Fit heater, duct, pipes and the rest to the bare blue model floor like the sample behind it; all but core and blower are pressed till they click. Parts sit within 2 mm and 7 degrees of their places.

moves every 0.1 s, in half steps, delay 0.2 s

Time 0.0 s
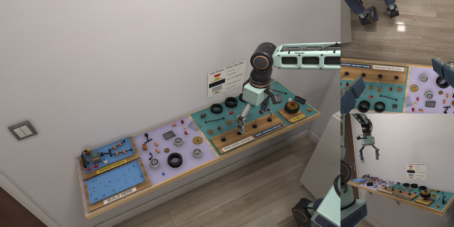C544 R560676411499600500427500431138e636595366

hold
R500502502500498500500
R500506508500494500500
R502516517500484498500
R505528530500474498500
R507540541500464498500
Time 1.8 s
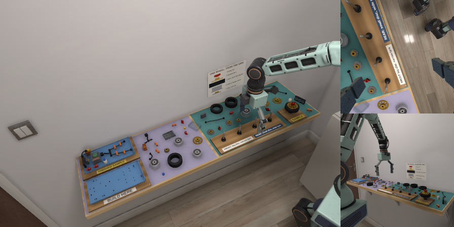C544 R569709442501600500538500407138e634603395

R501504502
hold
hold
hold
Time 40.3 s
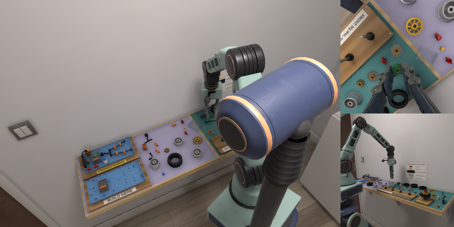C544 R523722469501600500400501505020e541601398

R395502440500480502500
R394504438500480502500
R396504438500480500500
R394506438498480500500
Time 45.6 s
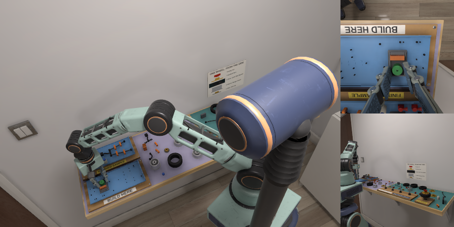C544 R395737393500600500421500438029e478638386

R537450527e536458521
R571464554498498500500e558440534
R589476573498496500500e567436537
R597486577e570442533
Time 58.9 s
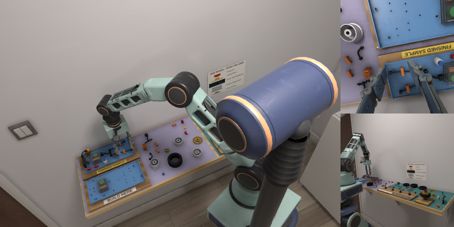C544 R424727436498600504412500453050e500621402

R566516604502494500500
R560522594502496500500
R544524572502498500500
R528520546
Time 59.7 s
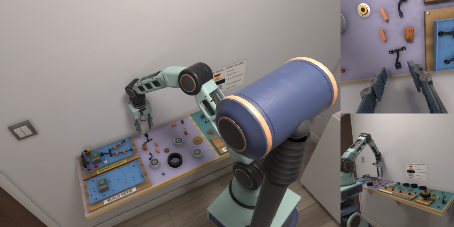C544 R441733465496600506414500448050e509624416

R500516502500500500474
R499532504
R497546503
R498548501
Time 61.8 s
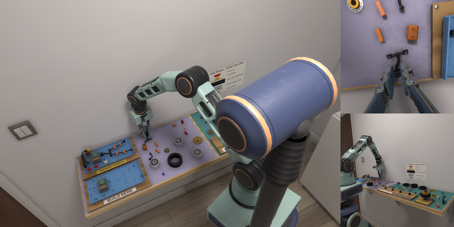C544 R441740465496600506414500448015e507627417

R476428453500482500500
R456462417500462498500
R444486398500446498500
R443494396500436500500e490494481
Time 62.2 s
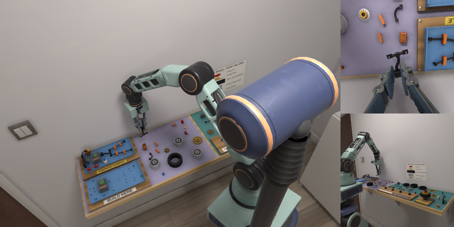C544 R436725456495600506422500437015e509620410

R446500399498430500500
R448502401498430500500
R446506401498428500500
R446508399498428501500
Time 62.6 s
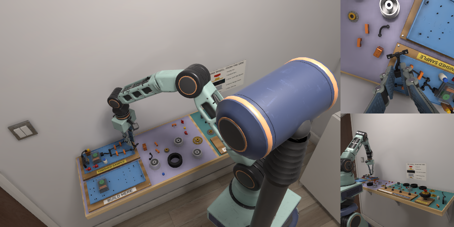C544 R424725433494600503463501407015e505620407

R446512401498432501500
R446512401500436502500
R449514405500444500500
R457518420500458500500
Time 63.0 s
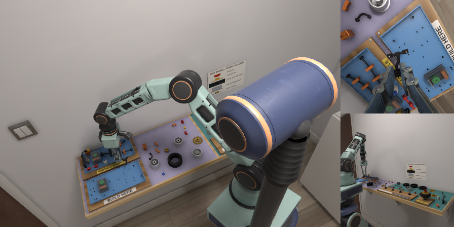C544 R412727411493600499514500401015e498624404

R468522445500476502500
R480520464500488502500
R492512484
R497504495
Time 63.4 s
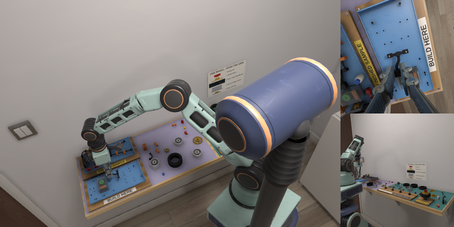C544 R405731398494600498535500406015e491629400

hold
hold
hold
R500504500501496494500
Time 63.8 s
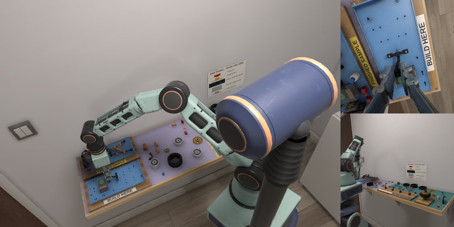C544 R404732397493600498536500407015e491629400

R498512500502492490500
R496524499502494492500
R498530500
R500526502
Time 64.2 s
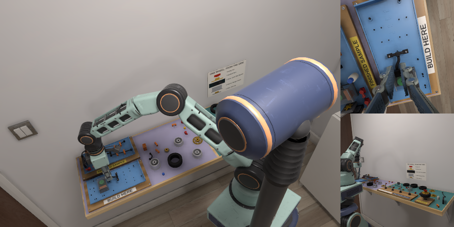C544 R404734397498600499539499408015e487632400

R500520500
R500514500
R500508500
R502502500
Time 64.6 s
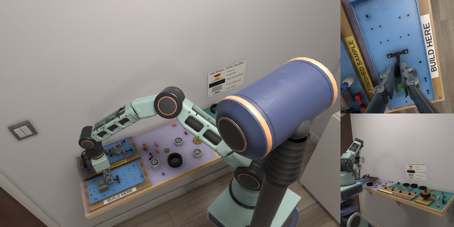C544 R404739397498600499539500408015e486634400

R504500499
R501500502
R497500503
R496500501
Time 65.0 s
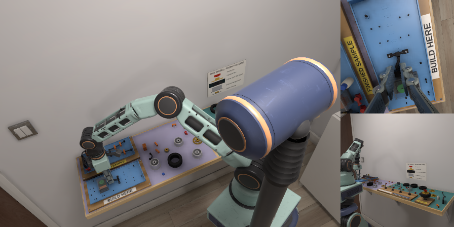C544 R404739397498600499539500408015e486634400

R497500497
R500502498
R502504499
R502506500
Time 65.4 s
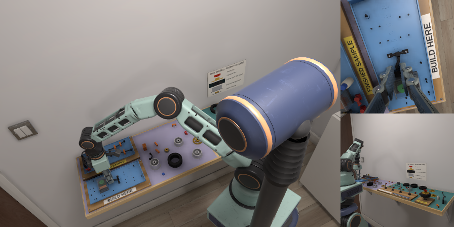C544 R404740397498600499539500408015e486635400

R500508500
hold
R500508500
hold
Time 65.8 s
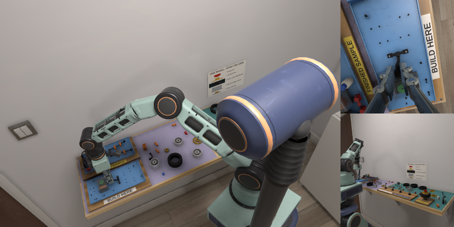C544 R404740397498600499539500408015e486635400

hold
R502520500499500498500e496514509
R502532500e491520510
R502540499499500498500e488520507
R504548499499500496500
R504550499
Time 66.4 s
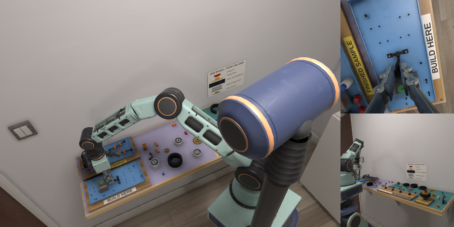C544 R404740397498600499539500408015e485636401

R504548499
R502536499
R502524500499500496500
R500516500500500498500
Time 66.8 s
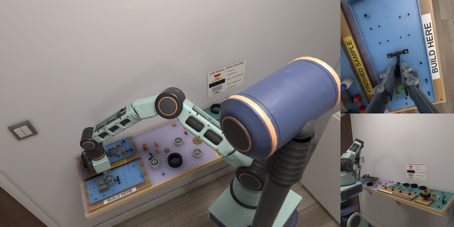C544 R404740397498600499539500408015e486636401

R500510500
R500508500
hold
hold
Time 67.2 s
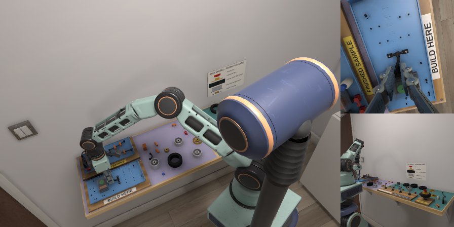C544 R404740397498600499539500408015e486635401

R498502500500500500500
hold
hold
hold
R500500500
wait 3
R500500500500500500510
R500500500500500500509
hold
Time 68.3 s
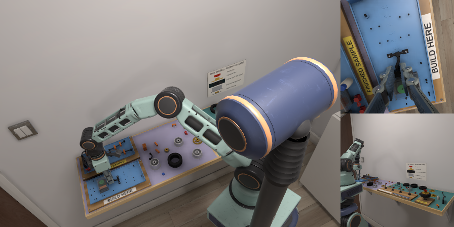C544 R404740397498600499539500408015e486635401

hold
R500496500
R500474500500500498500
R501448502
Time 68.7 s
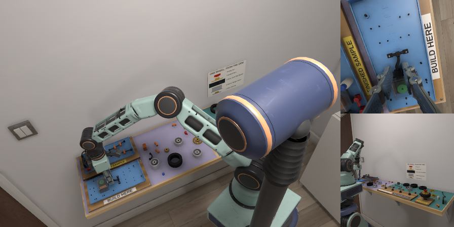C544 R404740397498600499539500408024e486635401

R513422507
R532416520
R568440543500504500500
R596476562498508500500
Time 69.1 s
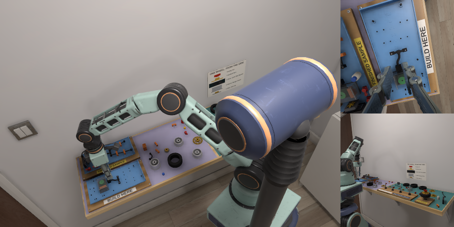C544 R407725399498600499539500408024e492627400

R609494569498512500500
R609498569500514500500
R609500567500514500500
R609500567498516500500e579464507
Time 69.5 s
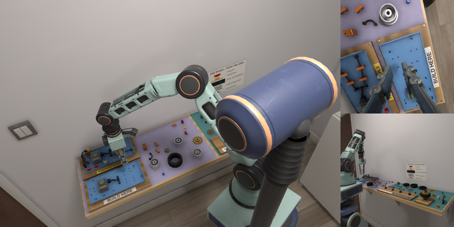C544 R429721414497600499531500405024e511614403

R609500569498516500500e575470504
R611502570500516500500e569472496
R607502567500518500500
R609502569500520500500
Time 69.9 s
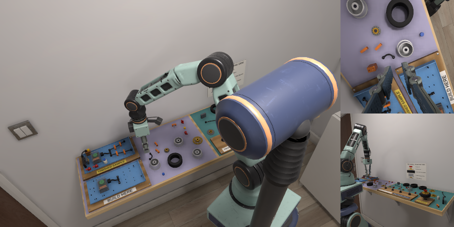C544 R453721429496600499520500402024e527607403

R609504569500520500500
R607504567500518500500
R607504569500520500500
R609504569500520500500
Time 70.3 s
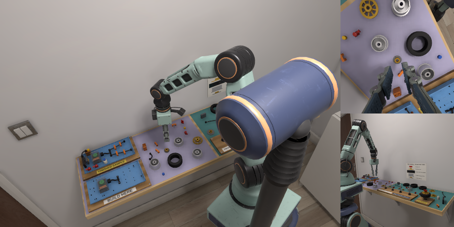C544 R477722444494600499506500400024e539603401

R609506569500520500500
R607504569500520500500
R607504569500522500500
R605506568502522500500e539508518
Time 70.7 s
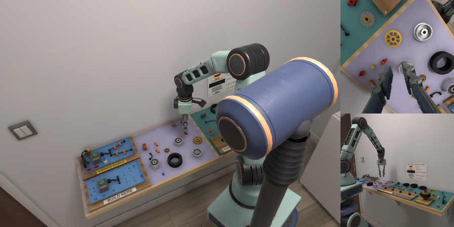C544 R501723459494600500490499400024e548602402

R607506569502520500500
R607506569502520500500
R607506569502520500500
R607506569502520500500
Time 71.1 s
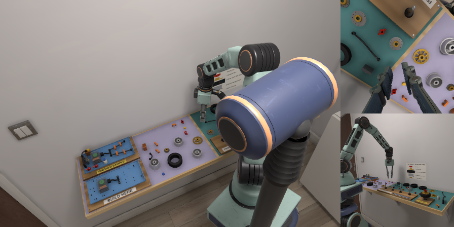C544 R524724474492600501474500403024e556604406

R609508569500520500500
R605508568502518500500
R607508569502518500500
R607508569502518500500
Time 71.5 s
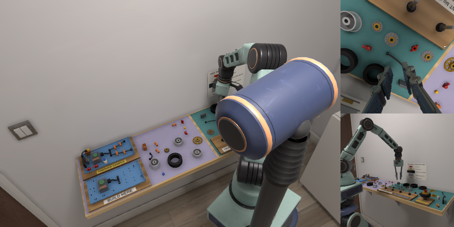C544 R548726490492600503461499408024e565610413

R608510571502516500500
R608510571502516500500
R607510569502516500500e548556540
R607512569502514500500
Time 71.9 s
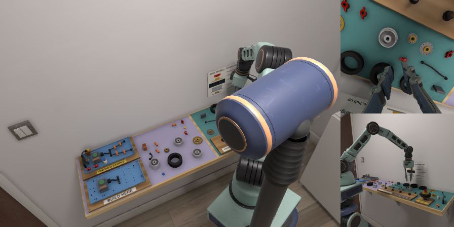C544 R572728505491600504449499414024e574620423

R607514569502512499500
R600514565502510499500
R576514551
R551514535502502499500
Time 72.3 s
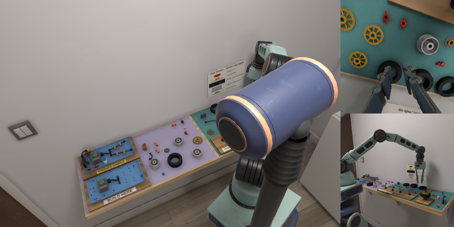C544 R595730519491599505442499419024e584636433

R526508519
hold
hold
hold
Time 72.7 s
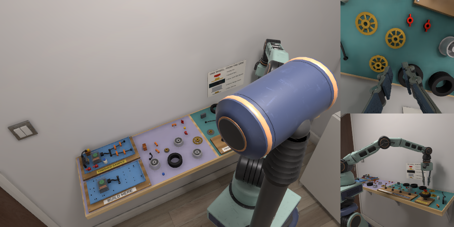C544 R602732524492599506441500419024e586644437

hold
B498496500
B496489500
B494482500
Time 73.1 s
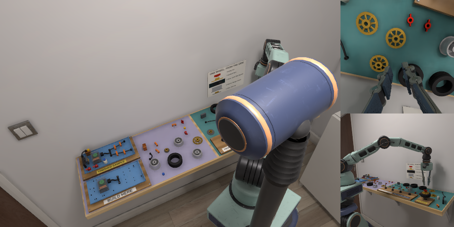C544 R602732524492599506441500419024e586643437

B491476500
B489471500
B488468500
B488467500
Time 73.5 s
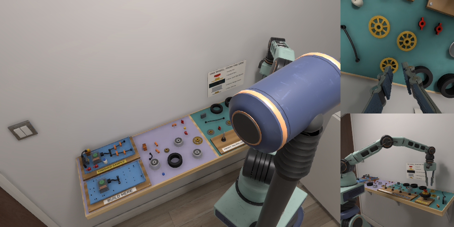C544 R612732528492599506441500419024e596643441

B488468500
B489469500
B490472499
B492477499
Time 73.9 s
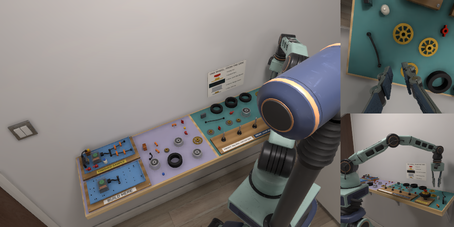C544 R626732534492599506441500419024e610643447

B494484500
B496490500
hold
hold
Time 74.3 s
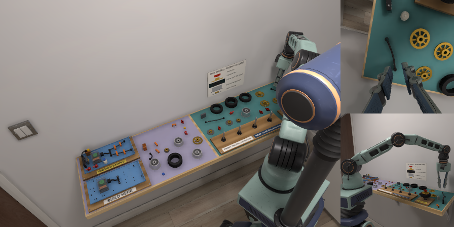C544 R634732538492599506441500419024e618643450

hold
hold
hold
R509516496500500500492
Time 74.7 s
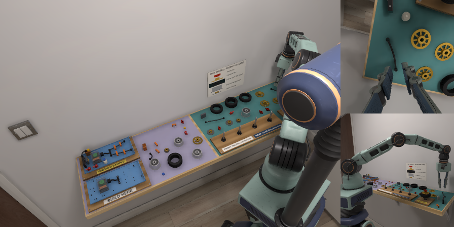C544 R633732538492599506441500419024e618643450

R518532492
R520546493
R514550495
R507546498
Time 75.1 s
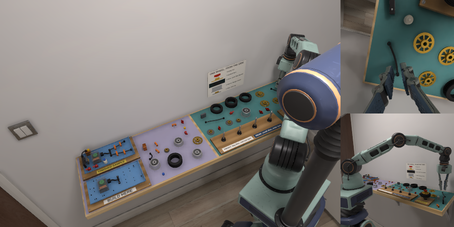C544 R636738536492599506441500419016e620645450

R504534499
R502518499
R500506500
hold
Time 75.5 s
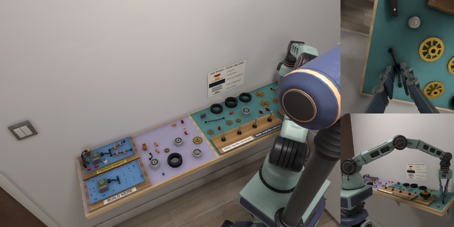C544 R637746536492599506441500419016e621648451

hold
hold
R500500500500500500484
hold
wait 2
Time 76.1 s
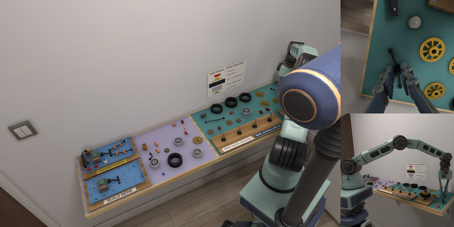C544 R637746536492599506441500419013e621648451

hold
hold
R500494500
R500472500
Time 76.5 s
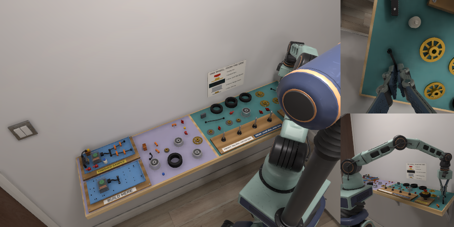C544 R637746536492599506441500419004e621648451

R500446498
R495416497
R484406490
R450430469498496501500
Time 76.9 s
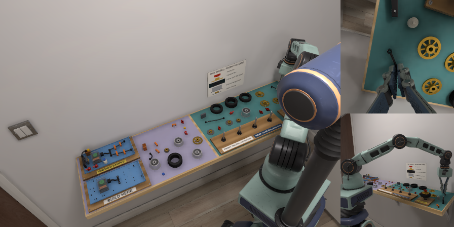C544 R637738536492599506441500419004e620643449

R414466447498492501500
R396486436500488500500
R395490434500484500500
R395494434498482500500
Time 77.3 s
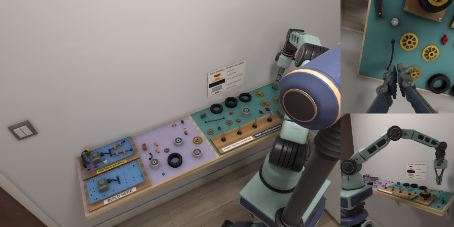C544 R624725528491599506444500417000e613626440

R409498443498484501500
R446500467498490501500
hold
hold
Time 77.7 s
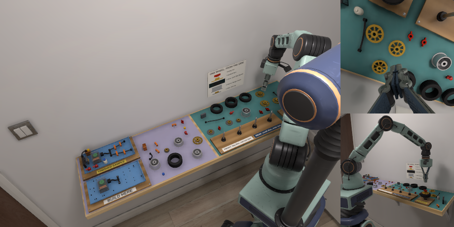C544 R603724515491599505454501411000e605616432

R523504516500512498516
R548508532499528496500
R571514546495548495500
R584520553493564494500
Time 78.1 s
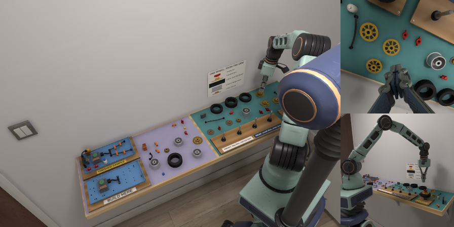C544 R606724517493600506449501414005e606618435

R585524555493570494500
R582528553493568494500
R564532542495552495500
R542532529497530495500
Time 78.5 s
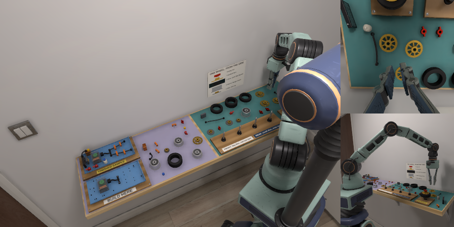C544 R624729528498600502415499447016e608633447

R520518513500512498500
hold
R502498500
R500498500500500498500
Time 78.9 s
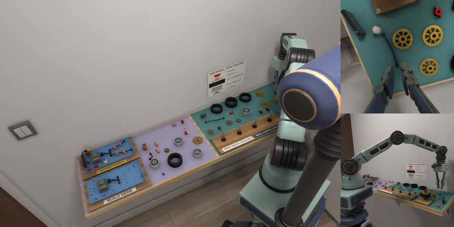C544 R632734533500600500406499465016e610640452

hold
R500500500
R502502500
R504514493500498500500
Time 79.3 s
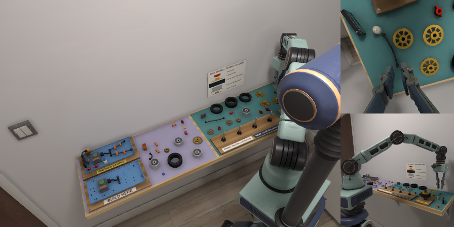C544 R632734533500600500406500465016e609640451

R506528485
R506540485
R505548489
R503542495
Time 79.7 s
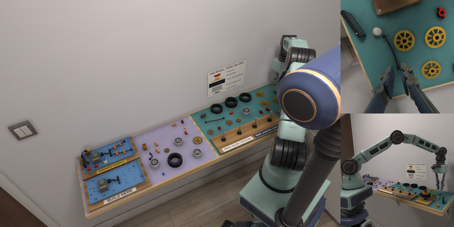C544 R633738531500600500407500464016e610640451

R502530499
R500514500
hold
R500500500
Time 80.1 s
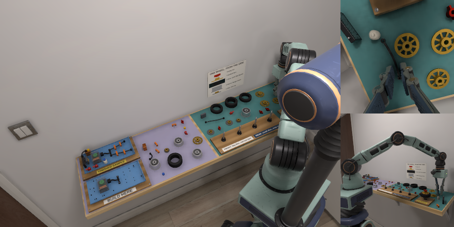C544 R633746530500600500407500464016e611642452

hold
R500500500500500502484
hold
hold
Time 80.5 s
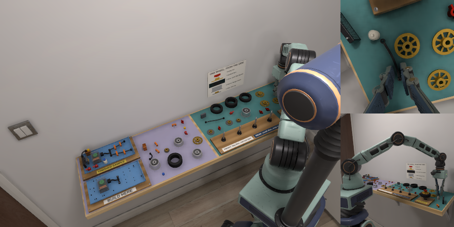C544 R633746530500600500407500464013e611642452

hold
hold
hold
hold
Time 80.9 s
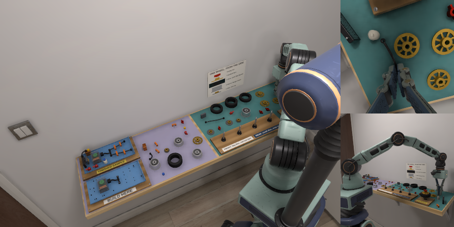C544 R633746530500600500407500464004e611642452

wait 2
R500498502
R499494504
R497494512
R496496518
